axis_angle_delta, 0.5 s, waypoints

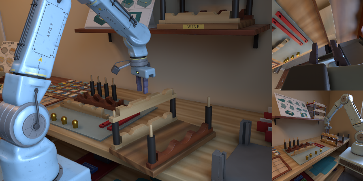R 508 -55 192, 0 -1 -100, -34 -94 1, 31. Camera -258 -655 492, 74 60 -30, 61 -79 -6

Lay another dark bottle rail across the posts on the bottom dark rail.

position: 5.7 17.5 -4.2; rotation: 0.01 -0.01 -1.00 31.5
